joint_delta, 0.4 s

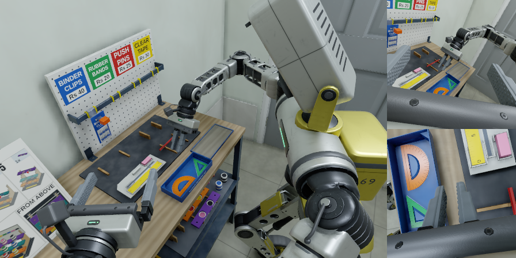R joints 84 62 -88 118 -89 55 -8, 436 -149 87, 25 49 -84, 89 -46 0, 16. L joints 53 45 -6 88 -50 88 -36, 448 222 363, 5 -100 -7, -99 -6 11, 110. Torso joints 334. Base. Camera 265 491 712, 12 -76 -63, -99 -11 -5

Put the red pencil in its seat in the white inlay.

R478570540370637538259503 B500500500
